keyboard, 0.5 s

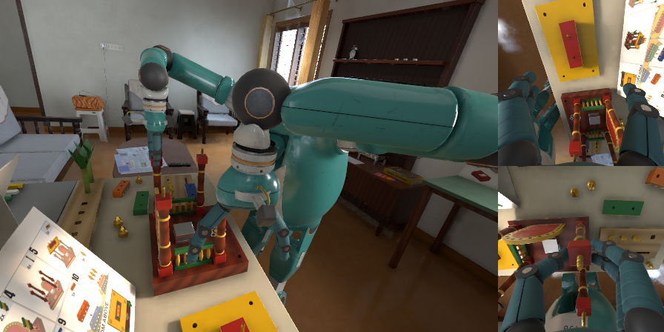R -250 282 654, -1 100 0, -40 0 92, 26, tips 0 -23 145, 12 20 146, -12 20 146. L 17 266 287, -1 100 0, -97 -1 -23, 126, tips 0 74 145, 12 -73 147, -12 -73 147. Base. Camera 539, 5 38 92, 99 -12 0

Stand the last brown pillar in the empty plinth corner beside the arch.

R> r7 z5 thumb 0 -26 9 index 0 20 6 middle 0 21 7 L> d22 f73 s19 q7 x27 thumb 0 -15 0 index 0 18 0 middle 0 18 0
